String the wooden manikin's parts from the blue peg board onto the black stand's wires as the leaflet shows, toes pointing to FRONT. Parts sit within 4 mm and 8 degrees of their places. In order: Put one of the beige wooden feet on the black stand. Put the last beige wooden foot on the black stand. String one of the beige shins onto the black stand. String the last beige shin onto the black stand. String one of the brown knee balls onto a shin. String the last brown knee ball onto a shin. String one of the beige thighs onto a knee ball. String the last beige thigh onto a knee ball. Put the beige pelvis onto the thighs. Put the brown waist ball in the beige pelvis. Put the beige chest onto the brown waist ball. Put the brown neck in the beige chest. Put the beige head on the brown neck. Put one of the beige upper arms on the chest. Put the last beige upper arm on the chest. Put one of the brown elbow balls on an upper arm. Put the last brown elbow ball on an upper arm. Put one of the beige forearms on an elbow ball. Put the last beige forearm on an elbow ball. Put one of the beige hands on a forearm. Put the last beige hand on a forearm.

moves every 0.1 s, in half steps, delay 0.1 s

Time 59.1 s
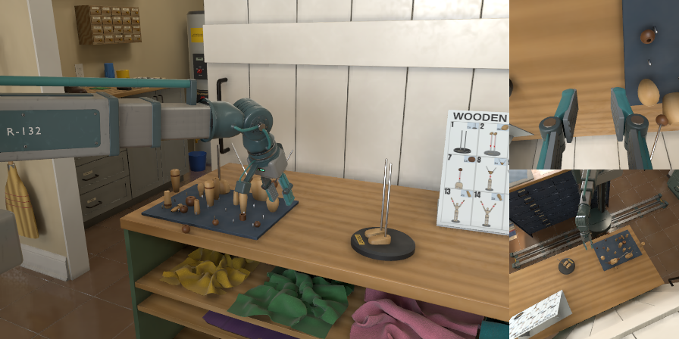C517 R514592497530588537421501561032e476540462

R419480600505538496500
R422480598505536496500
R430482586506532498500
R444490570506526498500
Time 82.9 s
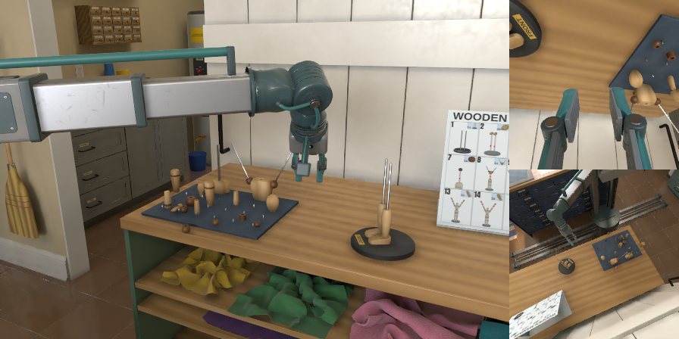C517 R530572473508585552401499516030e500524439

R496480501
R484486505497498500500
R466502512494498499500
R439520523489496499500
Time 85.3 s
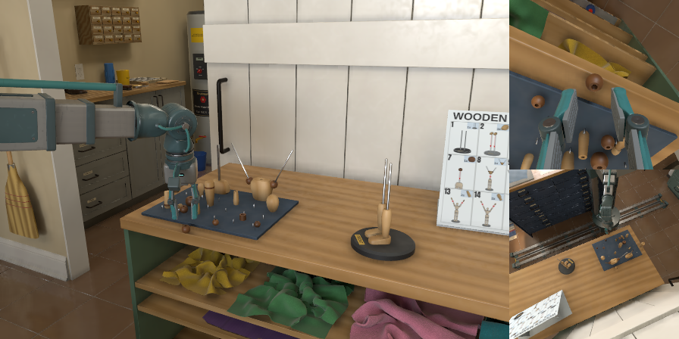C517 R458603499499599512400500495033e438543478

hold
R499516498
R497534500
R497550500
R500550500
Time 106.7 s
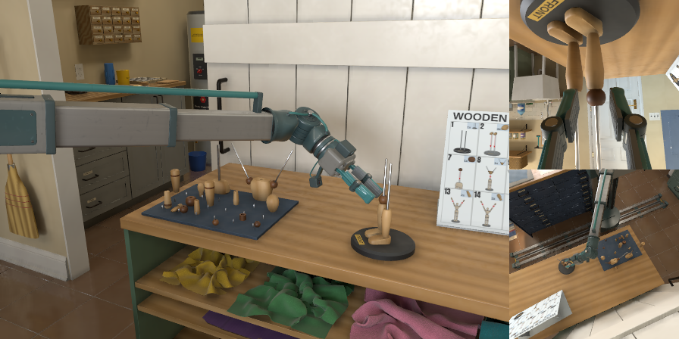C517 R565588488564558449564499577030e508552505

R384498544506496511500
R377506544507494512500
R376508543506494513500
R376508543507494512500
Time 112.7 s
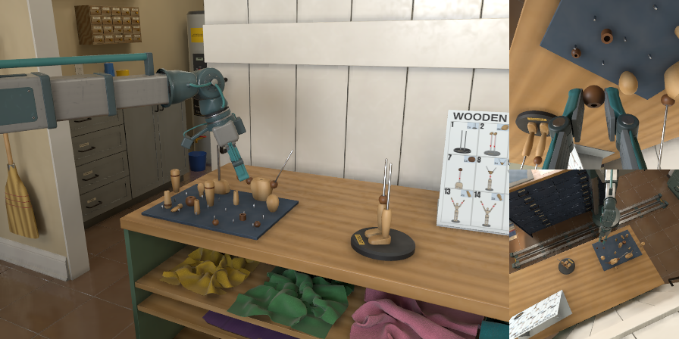C517 R495581508534594505480502598020e453529493

R614452450502454503500
R611452450504454502500
R611452450506454501500
R611450450506454501500
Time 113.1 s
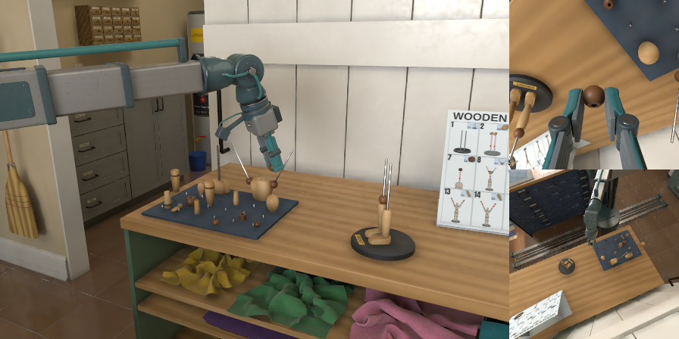C517 R515573500529595515454500589020e473521481

R613452449506454498500
R614452450506454498500
R613452449508454497500
R611452450508456497500
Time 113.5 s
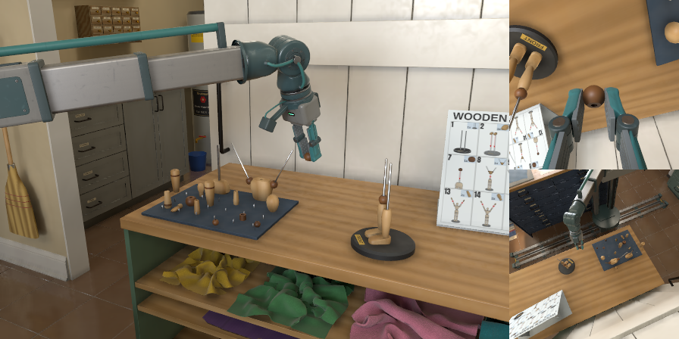C517 R534564491523594526431497573020e495514469

R611452450509456495500
R612450452509456493500
R611450450509456493500
R607454451509458493500
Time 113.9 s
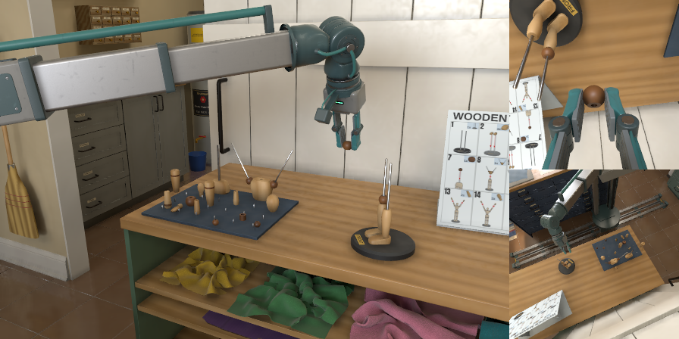C517 R554555482517591536414496551020e517507457

R599462454509460493500
R578482466509464493500
R554508478508468491500
R527538489508474491500
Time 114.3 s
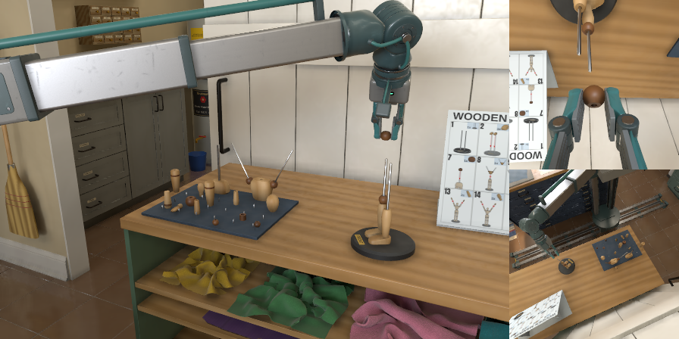C517 R570550475511589545404497529020e538502446

R511556494507478492500
R502554499505486496500
R500542500
hold
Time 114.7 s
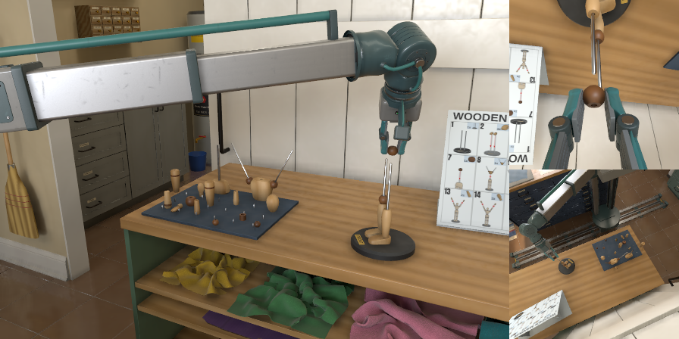C517 R572558474509586550402500517020e542510442

R500510500
hold
hold
R501504502500498500500
R500510503503498500500
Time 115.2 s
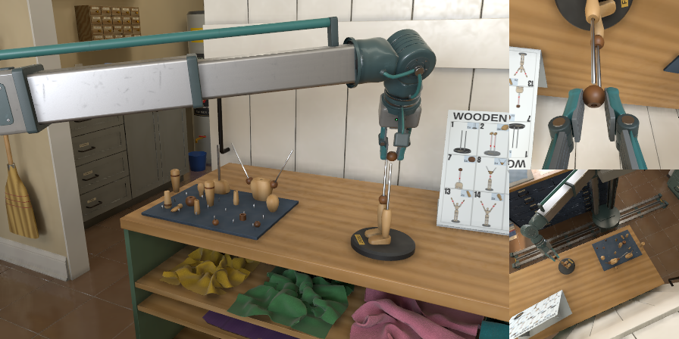C517 R572560474509586550401500517020e543513442

R500512503
R500512500
R500510500
R500510500
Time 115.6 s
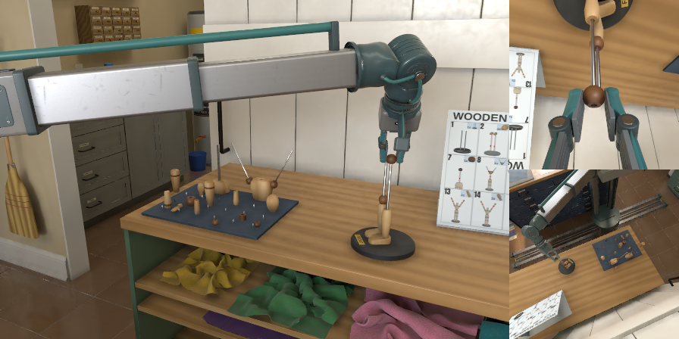C517 R572562474508586551401500516020e543515442

hold
R500504500
hold
hold
R500514500
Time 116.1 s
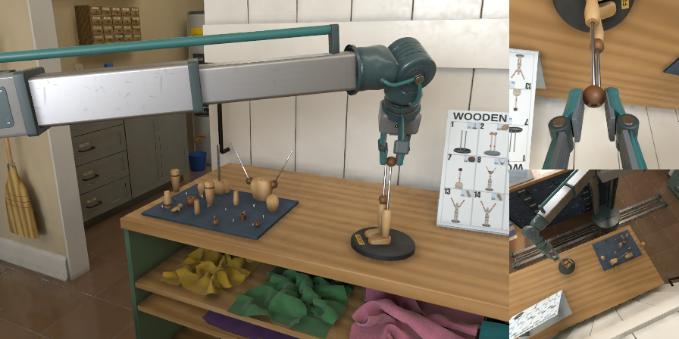C517 R572563474508586551401500516020e543516442

R500528500
R500548500
R500562500
R500572500
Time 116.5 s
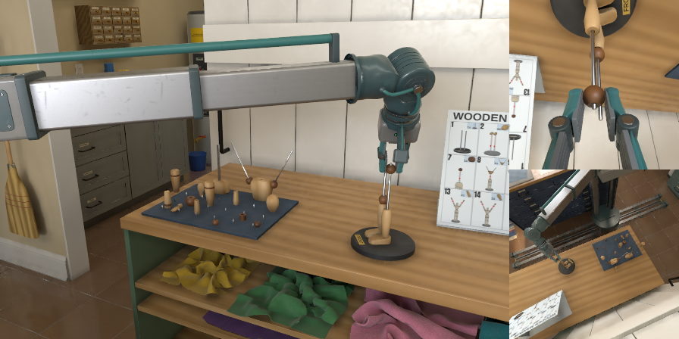C517 R572569474508586551401500516020e543520442

R500574500
R500572500
R500566500
R500554500
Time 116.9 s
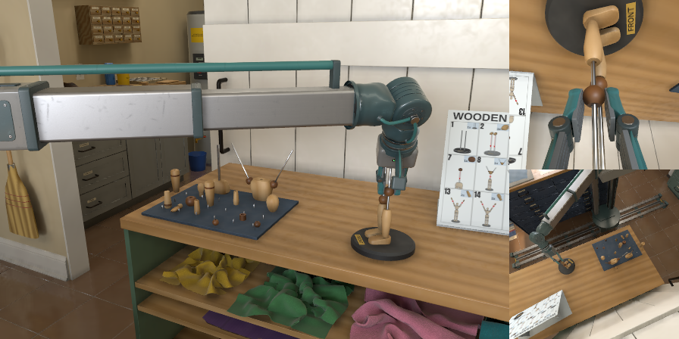C517 R572581474508586551401500516020e543531442

R500536500500500500510
R499520498
hold
hold
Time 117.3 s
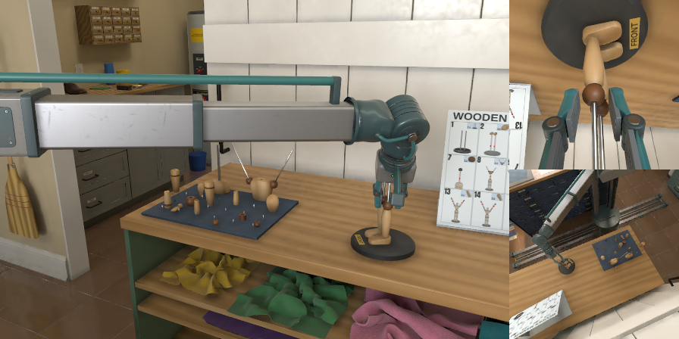C517 R572588474508586551401500516030e543538442

hold
hold
R499492486
R495482468
R489470445
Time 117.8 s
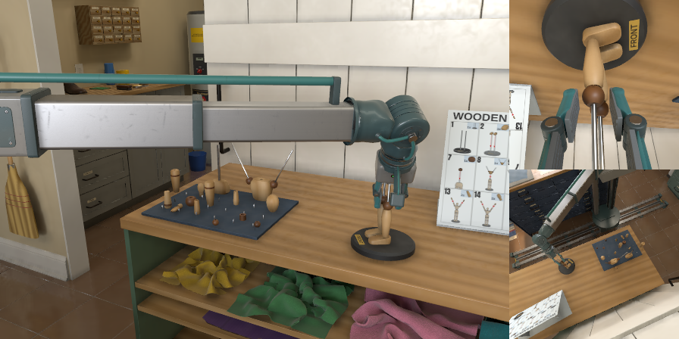C517 R572587473508586551401500516030e543538441

R481464434500500500508
R463472453
R444482484498498501500
R418492519
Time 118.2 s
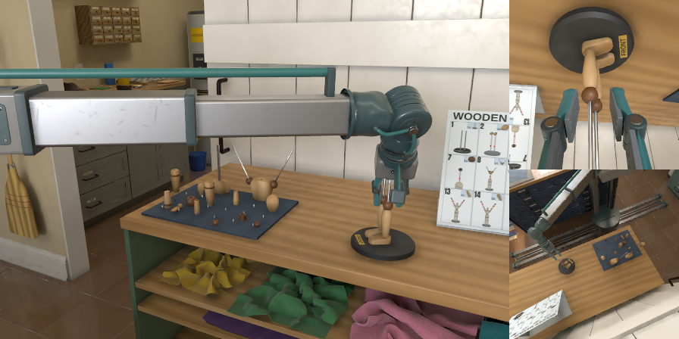C517 R568582464508586551401500516033e540533433

R396498542497500500500
R383502555497500500500
R376502560
R378504561
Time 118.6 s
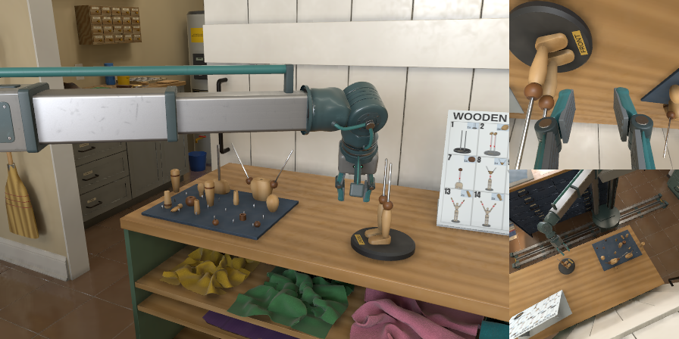C517 R550581471508586550401500516038e523532438

R379504566498498501500
R381504569
R383502575496498501500
R386504578
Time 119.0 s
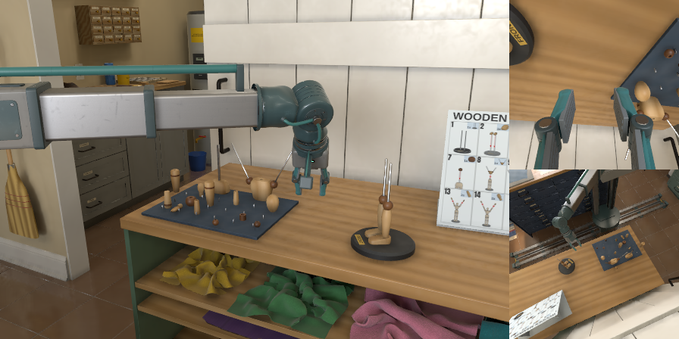C517 R529582482508587549401500515038e503532448

R390502583
R393504587498500501500
R399504591
R402504596498498501500
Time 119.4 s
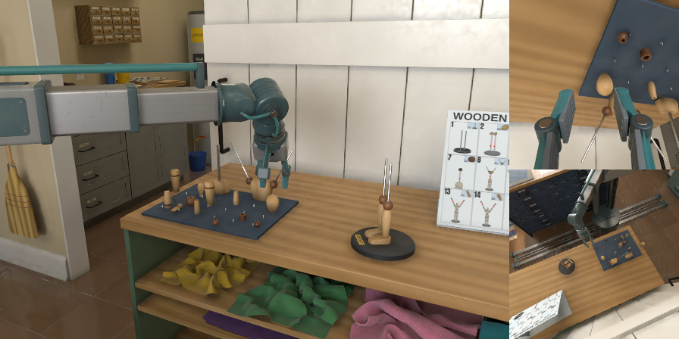C517 R510583497507588547401500515038e484532460

R405502599498498501500
R406502600
R406504600497500500500
R406504600497500500500
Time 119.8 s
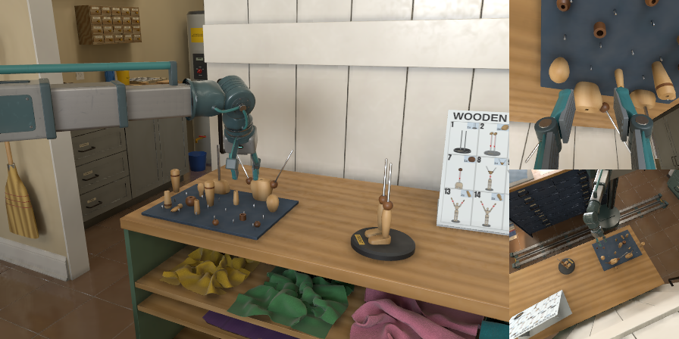C517 R493583514507589546401500514038e469532475

R406504603
R407504602498498501500
R407504602498498501500
R406504600
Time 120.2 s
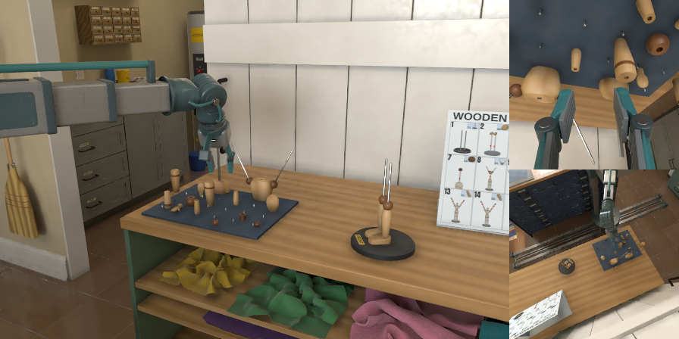C517 R476584532506589544401500514038e454533490

R407502602498500501500
R406502600
R407504602498498501500
R407504602
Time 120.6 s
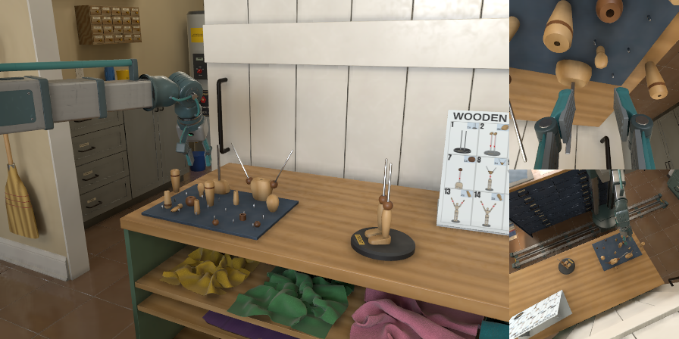C517 R460584549506590543401500514038e440533506

R409504601498498501500
R416504590
R430506576498500501500
R451518551
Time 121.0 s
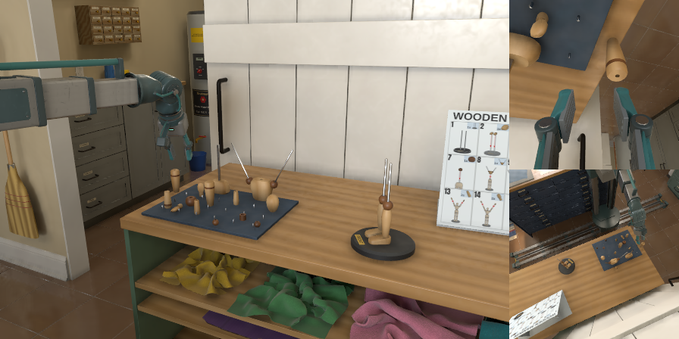C517 R445585566505590542401500513038e427533521

R472530530
R489536512
R498532504
R500520500
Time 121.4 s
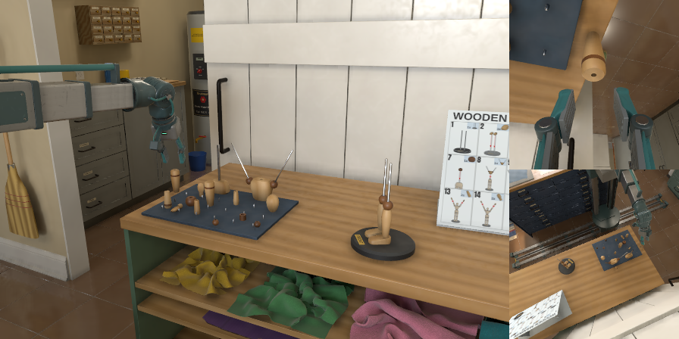C517 R440590572505591542401500513038e422537527

R500510500
hold
hold
R500518500499500498500
R500536500499498498500
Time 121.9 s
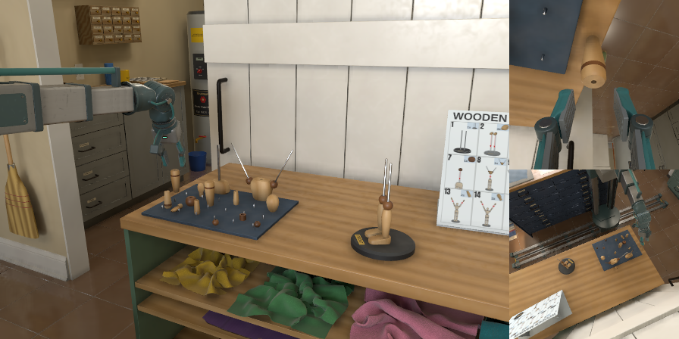C517 R440592572505591542401500513038e422539528

R500552500
R500552500
R500538500
R500520500
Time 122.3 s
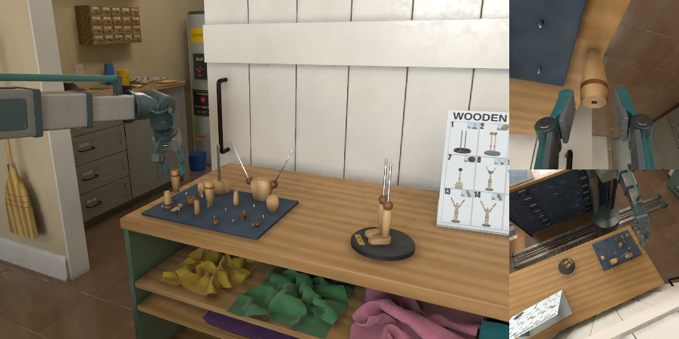C517 R440599572505591542401500512038e422545528

hold
hold
R500502500500500500462
hold
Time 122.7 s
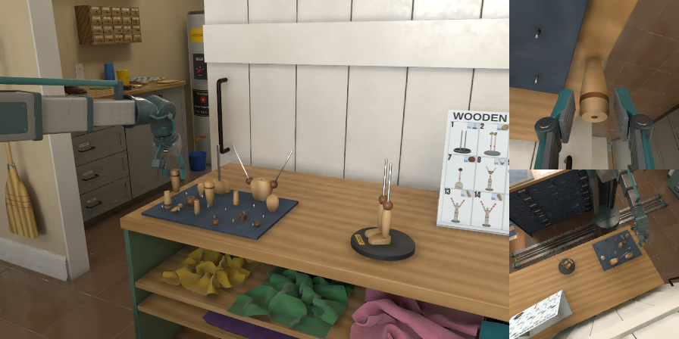C517 R440602572505591542401500512038e422547528

R500500500
hold
hold
hold
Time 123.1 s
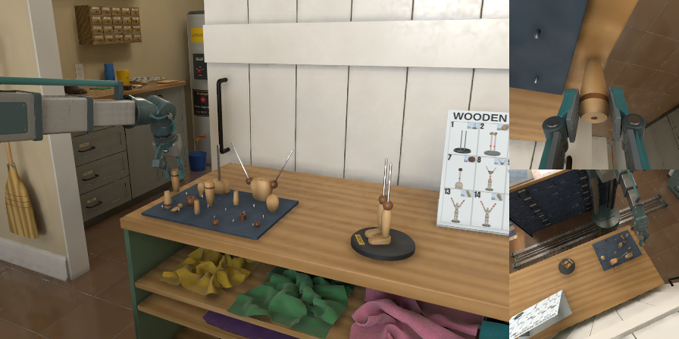C517 R440602572505591542401500512028e422547528

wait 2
R502486499
R505474496
R520464487
R538460474
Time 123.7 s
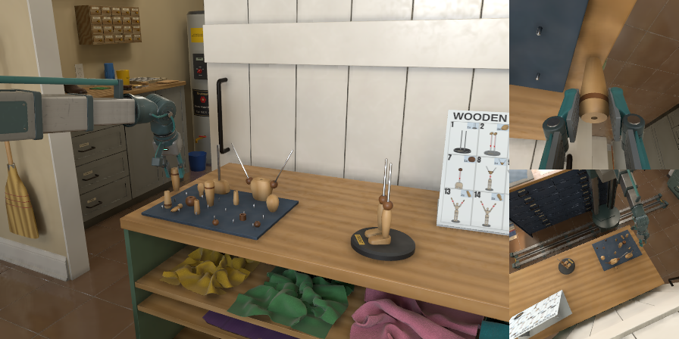C517 R440600572505591542401500512028e422546528

R562452459
R579444445500502500500
R593436437
R599434434
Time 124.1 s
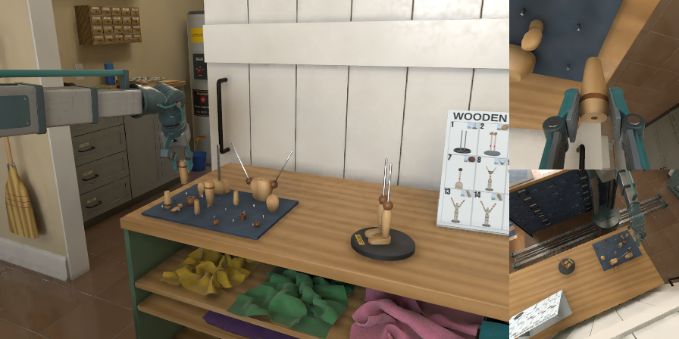C517 R449592565505591542401500513027e430539522

R600436433
R602438432
R602440432
R603442431
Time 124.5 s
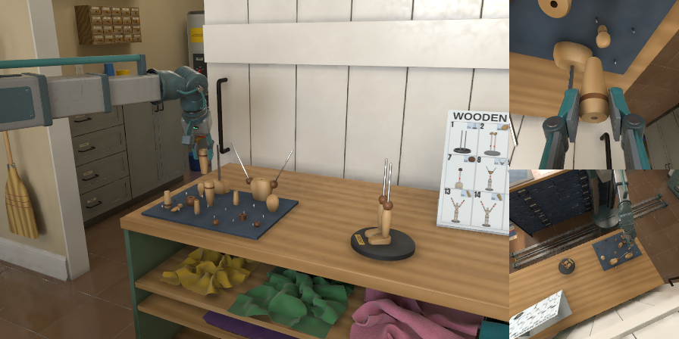C517 R466581554506591542401500513027e445529513

R605446429
R605450429500502500500
R606454428
R606458428
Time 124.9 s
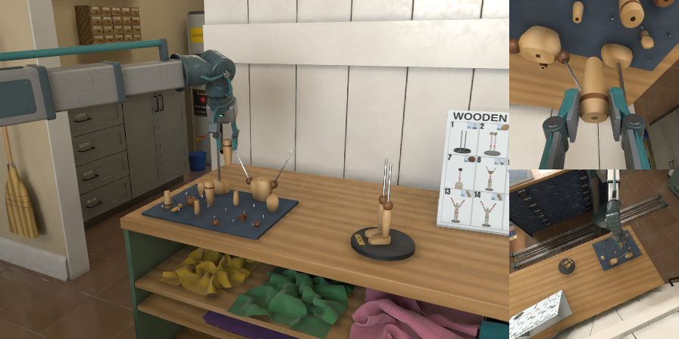C517 R485571541506591542401500513027e461521503

R608462427
R610464426499502498500
R610464426
R610464426
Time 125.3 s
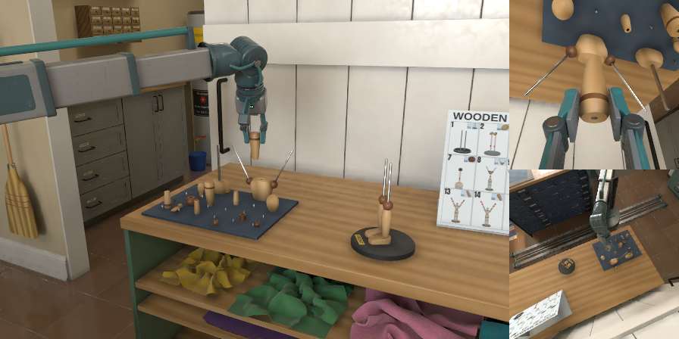C517 R503564529506591542401500514028e478515493

R610466426
R610466426
R610466426
R610464426
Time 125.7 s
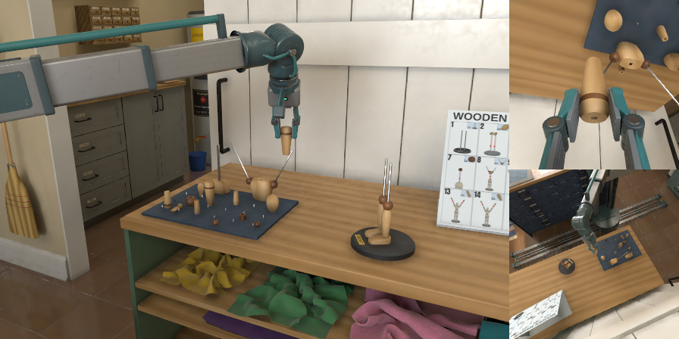C517 R523558516506591542401500515028e496509482

R610464426500502500500
R610466426
R610466426
R608464427
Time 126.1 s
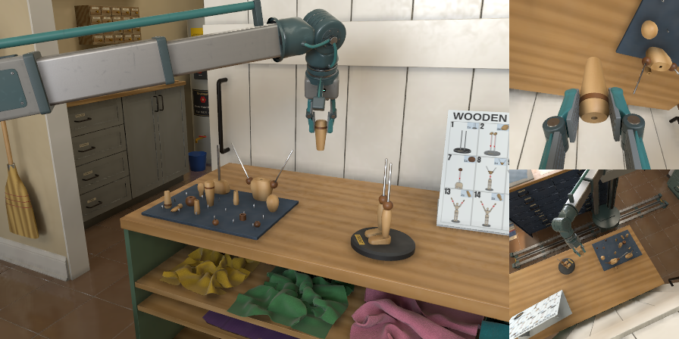C517 R542552503507591542401500515028e515503471

R609464428
R606466428
R596472434
R579478445500502500500
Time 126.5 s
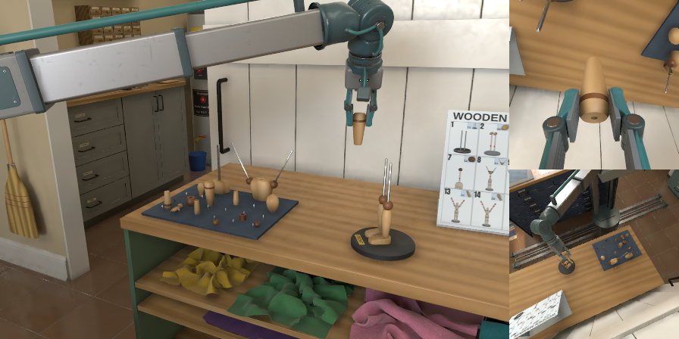C517 R561545490507591542401500515028e533498461

R553500463
R529520482
R511534494
R503532498
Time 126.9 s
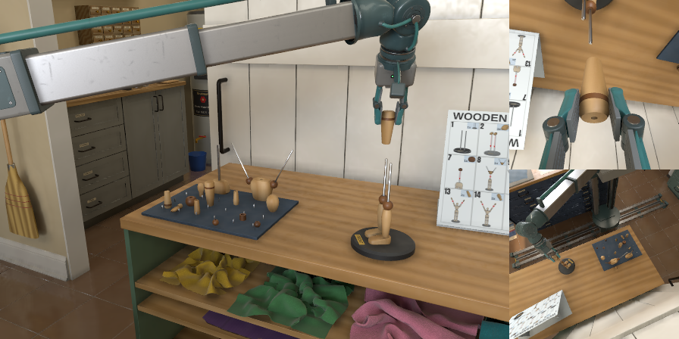C517 R572544483507591542401500516028e544497454

R499520498
hold
R500502500
hold
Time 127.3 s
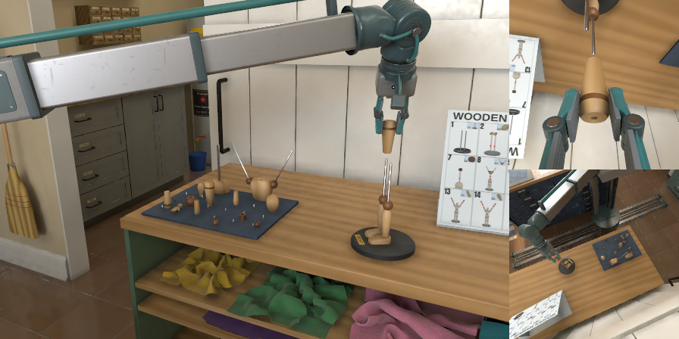C517 R572549482507591542401500516028e544500454

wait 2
R501508502
R500518503499500498500
R500522503
R498518501
